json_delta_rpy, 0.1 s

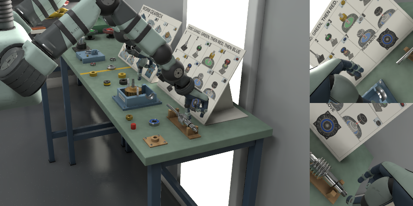R 599 -231 85, -1 0 -100, 100 -1 -1, 20, tips 12 17 105, 13 63 106, 5 36 63, -8 34 55. L 555 54 133, 0 0 -100, -100 -9 0, 69, tips 13 2 104, 20 -80 105, 6 -80 105, -9 -33 55. Base. Camera -38 -1299 695, 38 83 -42, 91 -41 1

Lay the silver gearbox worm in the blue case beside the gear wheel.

{"right": {"position": {"x": -0.3, "y": 0.0, "z": 0.2}, "grip": 0.22, "thumb": {"thumb_x": -0.1, "thumb_y": 7.9, "thumb_z": -1.0}, "index": {"index_x": 0.0, "index_y": -7.3, "index_z": -1.0}, "middle": {"middle_x": 0.0, "middle_y": 0.0, "middle_z": -1.9}}, "left": {"position": {"x": 9.3, "y": -18.1, "z": -4.5}, "rotation": {"roll": 0.0, "pitch": -0.2, "yaw": -1.4}, "grip": 0.87}}
